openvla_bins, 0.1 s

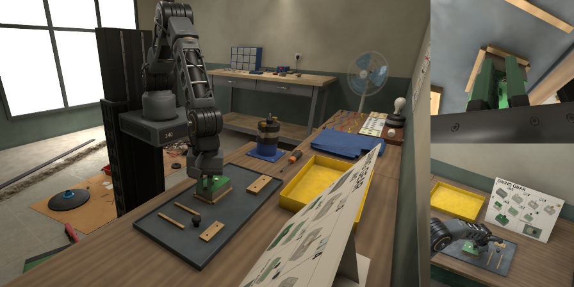R -28 121 701, -2 93 37, -100 -3 2, 13. Base. Camera 432, 2 -93 -37

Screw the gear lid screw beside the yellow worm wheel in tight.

130 128 128 129 85 111 35 128 128 128
